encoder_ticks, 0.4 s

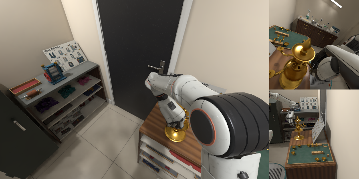R joints -42 25 97 -60 113 127, 471 209 976, 12 -12 -99, -39 -92 6, 3, tips 21 54 176, 33 79 178, 9 78 178, -14 61 79, -31 59 72. Torso joints 517. Base. Camera 12 203 1591, 63 40 -67, 53 -85 0
1574,2335,3155,1367,3336,3491,3,21,54,176,33,79,178,9,78,178,-14,61,79,-31,59,72,517,0,0,2048

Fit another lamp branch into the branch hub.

1574,2340,3159,1373,3324,3500,0,22,62,174,32,75,176,9,75,176,-14,61,79,-31,59,72,517,0,0,2048
